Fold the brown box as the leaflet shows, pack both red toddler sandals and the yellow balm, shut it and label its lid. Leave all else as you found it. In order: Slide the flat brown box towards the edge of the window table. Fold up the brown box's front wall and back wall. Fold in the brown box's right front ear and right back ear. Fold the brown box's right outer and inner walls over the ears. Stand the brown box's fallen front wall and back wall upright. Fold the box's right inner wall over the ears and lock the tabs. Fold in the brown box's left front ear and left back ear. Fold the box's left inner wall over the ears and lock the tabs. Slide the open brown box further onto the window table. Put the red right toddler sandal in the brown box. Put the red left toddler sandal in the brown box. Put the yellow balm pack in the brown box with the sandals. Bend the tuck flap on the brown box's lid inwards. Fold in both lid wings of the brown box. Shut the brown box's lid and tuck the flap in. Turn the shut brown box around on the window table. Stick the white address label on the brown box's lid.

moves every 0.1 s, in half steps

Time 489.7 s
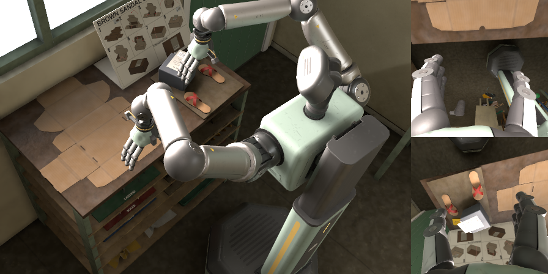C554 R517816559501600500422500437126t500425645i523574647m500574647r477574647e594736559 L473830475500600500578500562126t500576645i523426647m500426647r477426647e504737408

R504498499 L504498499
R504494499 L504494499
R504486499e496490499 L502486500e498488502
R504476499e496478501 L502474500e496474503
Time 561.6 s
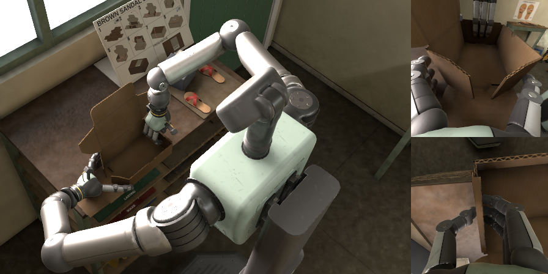C554 R482859512500600500431500427004t500490642i523511645m500511645r477511645e542753538 L445866475569521569571499430126t500591636i523411637m500411637r477411637e427795371

hold
hold
R503506497
R504514499
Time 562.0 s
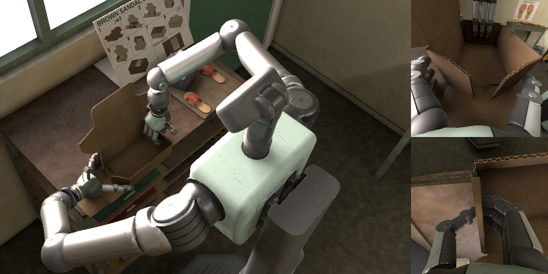C554 R482860511500600500431500428004t500489642i523511645m500511645r477511645e542754538 L445866475569521569571499430126t500591636i523411637m500411637r477411637e427795371

R503518500
R501518499
R503524500
R503530500t500517491i500491496m500491496r500491497
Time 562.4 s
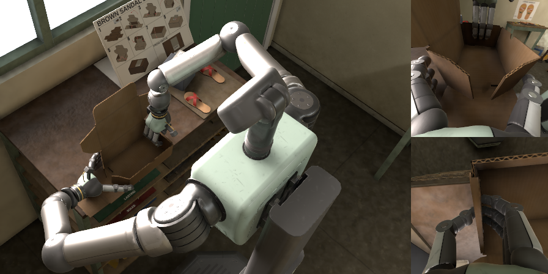C554 R482861511499600500431500428004t500489642i523510645m500510645r477511645e542755538 L445866475569521569571499430126t500591636i523411637m500411637r477411637e427795371

hold
hold
R503520500
hold
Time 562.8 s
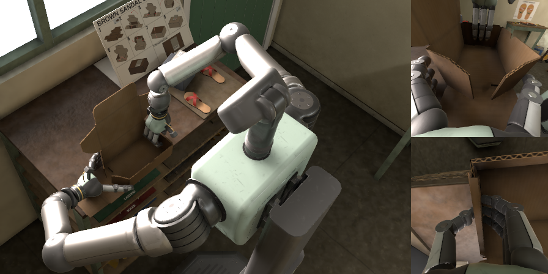C554 R482863512499600500431499428004t500489642i523510644m500510644r477510644e542756538 L445866475569521569571499430126t500591636i523411637m500411637r477411637e427795371

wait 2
R503516500t500509497i500495499m500496499r500496499
R503514500t500500501i500499500m500499500r500499500
R503512500t500499500i500501500m500501500r500501500
hold
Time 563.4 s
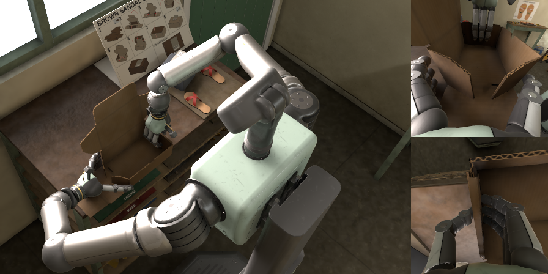C554 R482864512500600500431500427006t500487643i523511645m500511645r477511645e541756538 L445867475569521569571499430126t500591636i523411637m500411637r477411637e427795371

R504500499t500500499i500501500m500501500r500501500
R506494497t500500499i500501500m500501500r500501500
R504492499t500496500i500506500m500506500r500506500
R501492499i500505500m500505500r500505500
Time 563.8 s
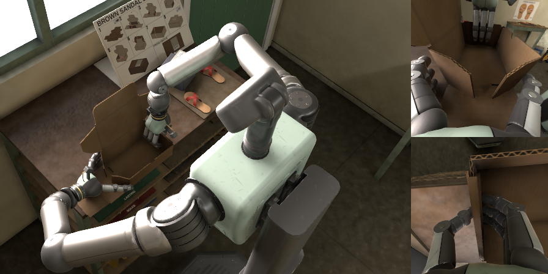C554 R482864511500600500431500427011t500485642i523513645m500513645r477514645e541756538 L445866475569521569571499430126t500591636i523411637m500411637r477411637e427795371

R497490494t500495500i500507500m500507500r500506500e490492495
R495488491t500496500e486492494
R491488490t500497500i500504500r500501500e485492492
R492488488t500495502i500504502m500504502r500503502
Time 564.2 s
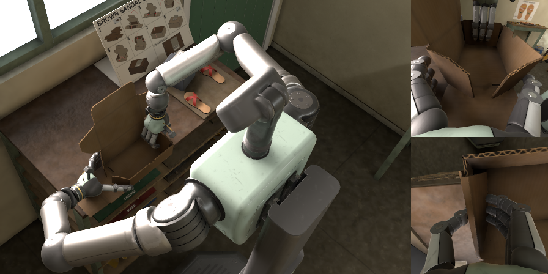C554 R480862510500600500431500427024t500479643i523520645m500520645r477520645e540754537 L445866475569521569571499430126t500591636i523411637m500411637r477411637e427795371

Rt500502501i500500501m500500501r500500501 L503498500
Rt500508499i500496500m500497500r500497500
R503498500t500514496i500492498m500493498r500493498
Rt500511496i500494498r500494498
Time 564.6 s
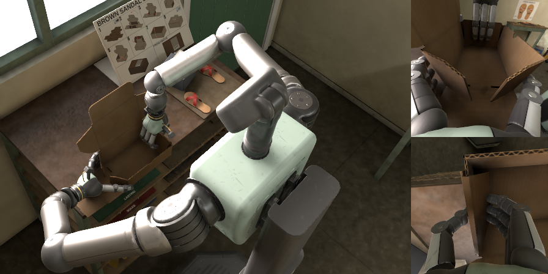C554 R480861509500600500431500427024t500479644i523521646m500521646r477520646e539754537 L445866475569521569571499430126t500591636i523411637m500411637r477411637e427795371

Rt500507498i500495499m500496500
Rt500503500i500497500m500498501r500497500
Rt500501500i500498500m500499500r500499500
R504498502t500506498i500495499m500496499r500496499
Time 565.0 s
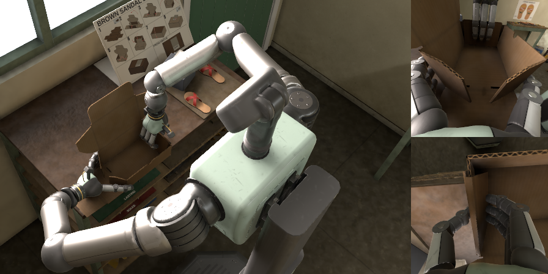C554 R480861509500600500431500427021t500481644i523520646m500519646r477519646e539754537 L445866475569521569571499430126t500591636i523411637m500411637r477411637e427795371

R507498505t500515494i500491497m500492497r500492497
R508496506t500521490i500487496m500489496r500488496
R508496506m500489496
R507496505t500519491i500487496m500488496r500488496
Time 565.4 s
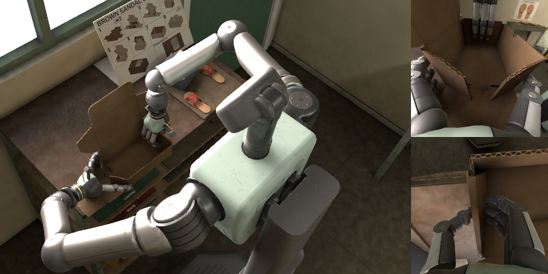C554 R481860510500600500431500427015t500485642i523517646m500517646r477517646e540753538 L445866475569521569571499430126t500591636i523411637m500411637r477411637e427795371

R506496503t500518492
R506496503i500488496
R506496503
R507496502
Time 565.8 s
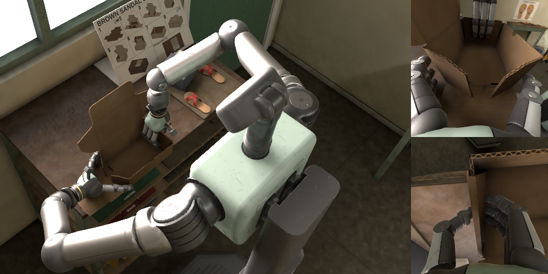C554 R482860511500600500431500427014t500485643i523517646m500517646r477516645e541753538 L445866475569521569571499430126t500591636i523411637m500411637r477411637e427795371

R507494502
hold
hold
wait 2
R501500499t500509496i500494498m500495498r500494498 L508496500
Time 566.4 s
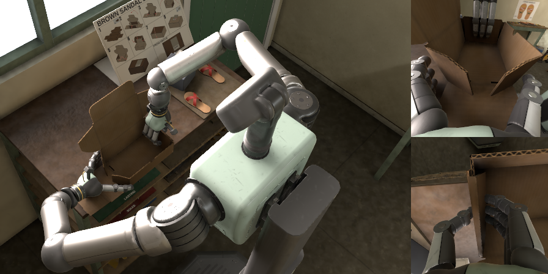C554 R482859512500600500431500427014t500485643i523517646m500517646r477516646e542753538 L445866475569521569571499430126t500591636i523411637m500411637r477411637e427795371

R503502500t500501500i500499500m500499500r500499500 L515492505503498500500
R503504500t500499500i500501500m500501500r500501500 L517492506
L515492505t500496503i500501501m500501501r500502501
R501502499t500500499i500501499m500501499r500501499 L511494503t500492505i500505504m500504503r500505504
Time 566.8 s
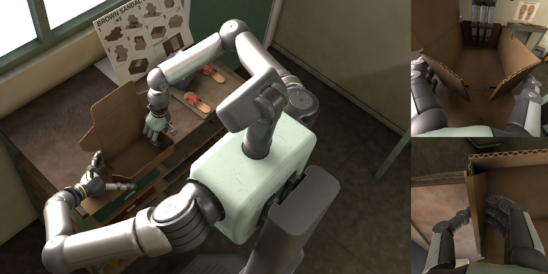C554 R482860512500600500431500427019t500482644i523519647m500519646r477518646e542753538 L448865477568520570572500430126t500590636i523411637m500411637r477412637e428796369

Lt500492505i500508506m500508506r500508506
R500500497 Lt500497502i500501500m500510507r500511507
R500500497500502500500t500503499 Lt500496503i500503502m500500499r500501500
R500500497 Lt500490505i500504501m500500499r500500499
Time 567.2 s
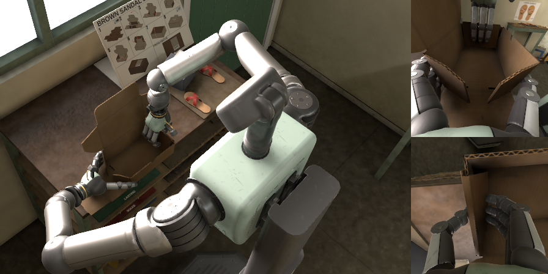C554 R482861511500600500431500428023t500479644i523520646m500519645r477519645e541754538 L448865477568520570572500430126t500587639i523413639m500417642r477420643e428796369

Rt500505498r500499500 Lt500483507i500507503m500503500r500501499
Rt500506498 Lt500483507i500508504m500506502r500504501
Lt500486506i500509504m500506503r500505502
Rt500507497m500499500 Li500508504m500506503r500505502
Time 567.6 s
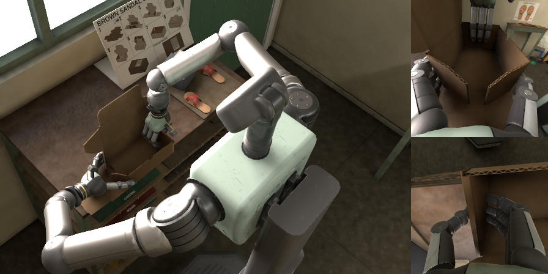C554 R482861511500600500431500428022t500479644i523520646m500519645r477519645e541754538 L448865476568520570572500430126t500577643i523418641m500419641r477420642e428796369

Rr500499500 Lr500505503
Rt500508497 Li500503502r500506503
Lm500504502r500506503
Rt500508497 Lt500491504i500504502m500505503r500507503
Rt500509497r500498500 Lt500490504m500506503r500508503
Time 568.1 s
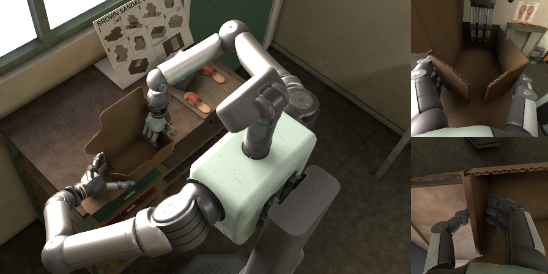C554 R482861511500600500431500428021t500480643i523520646m500519645r477519646e541754538 L448865476568520570572500430126t500577644i523420642m500421643r477421643e428796369

hold
Rt500509497 L504498502500498500500i500504502m500506503r500508504
Rt500509497 Lr500508504
R500498494t500509497 Lm500506503r500509504
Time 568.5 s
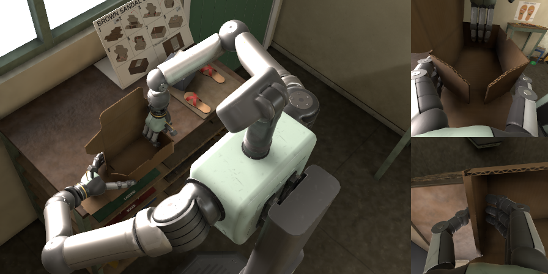C554 R482861512500600500431500428020t500481643i523520646m500519645r477518646e541754538 L448865476568520570572500430126t500577643i523421643m500421643r477422644e428796369

Rt500500501i500500501m500501501r500501501
R501496499t500496502i500497501m500498501r500502501
R503492500 Lm500507503r500510504
R507490502i500495500m500496500
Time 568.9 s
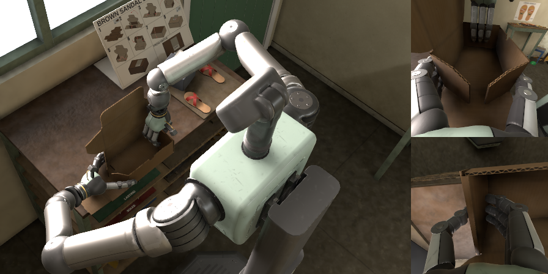C554 R482860511500600500431500428024t500477645i523519647m500519647r477520647e542754538 L448865477568520570572500431126t500577643i523421643m500422644r477422644e428796369

R508492503t500504499i500498499m500499500r500498499
R507494505t500514495i500494498m500495498r500493498
R506496503t500522491i500489495m500491496r500488496
R504496502t500522490i500488495m500489495r500488496
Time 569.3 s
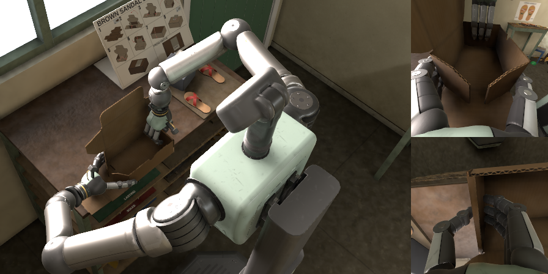C554 R483859512500600500430500428010t500486642i523513645m500513645r477513645e543753539 L448865477568520571572500431126t500578643i523421643m500422644r477423644e428796369

Ri500488496m500489497r500490497 Li500502501m500507503r500511504
R500496497t500515494r500493498
R501496499
Ri500492498m500493498r500493498
Rt500515493i500491497m500492497r500492497
Rt500516493i500490497m500491497r500491497
hold
Lt500489504i500501501m500508503r500512504
hold
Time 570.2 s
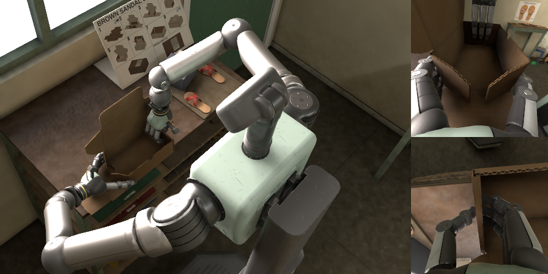C554 R483859513500600500431500428004t500488643i523510645m500510645r477510645e543753539 L448865477568520571572500431126t500578643i523420643m500422644r477423644e428796369

hold
R501504499
R501512499
R501516499
R501516499
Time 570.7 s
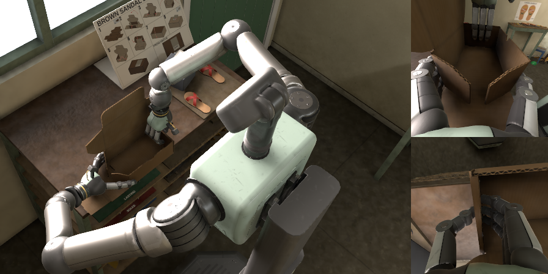C554 R484861513500600500431500428004t500488643i523510645m500510645r477510645e543754539 L448865477568520571572500431126t500578643i523421643m500423644r477423644e428796369

R500516497
R500516497 Lt500490504i500501500r500513505
R501518499
Rt500518491
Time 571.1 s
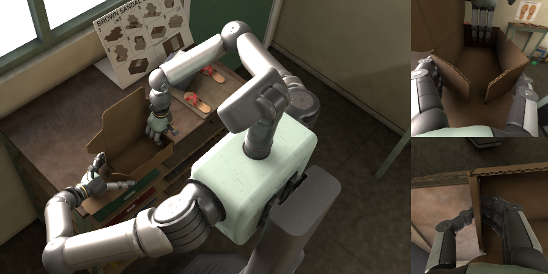C554 R483862513500600500430500428004t500488643i523509645m500509644r477509644e543755539 L448865476567521571573500431126t500578643i523421643m500423644r477423644e428796369

hold
hold
R501520499 Lt500495502i500499500m500504502r500506503
R501524499 Lt500499500i500499500m500500501r500500501
R503526500 L504498502500502500500t500501500m500499500r500499500
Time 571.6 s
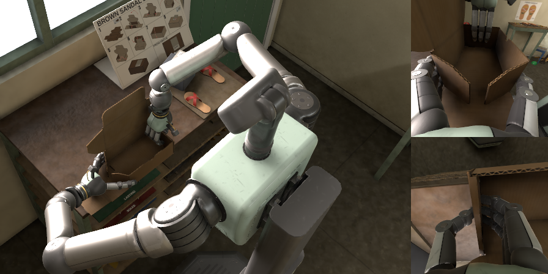C554 R483862513500600500430500428003t500488642i523509645m500509644r477509644e543755539 L448865476567521571573500431126t500578643i523420643m500421644r477422644e428796369

R503528500 Lt500501499i500500499m500500499r500500499
R503530500 L503500503t500501499i500500499m500501499r500501499
R504530499
Lt500501500
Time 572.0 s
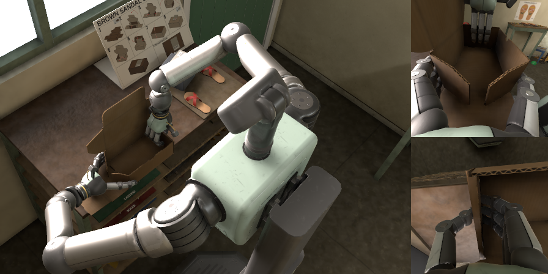C554 R483864513499600500430500428003t500488642i523509645m500509644r477509644e543756539 L448865477568520571572500431126t500580642i523419642m500420642r477421643e428796369

Lt500504499i500497499m500495498r500497499
Lt500503499i500496498
Lt500498501i500498499m500498499r500499500
Lt500501499i500501501m500501501
hold
Lt500502499
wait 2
L500500503
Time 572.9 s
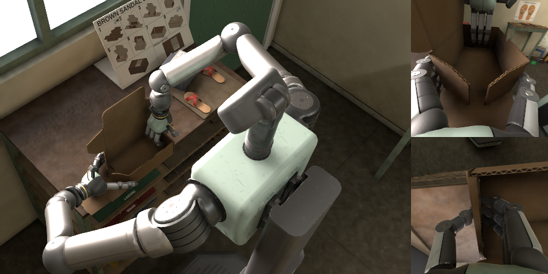C554 R483864513499600500430500428003t500488642i523509645m500509644r477509644e543756539 L448865477568520571572500431126t500583640i523418642m500418642r477419642e428796369

hold
hold
hold
R504520499t500509496i500496498m500496499r500496499 Li500499500
R504516499t500501500i500499500m500499500r500499500 Lt500497502i500501501m500502501r500502501
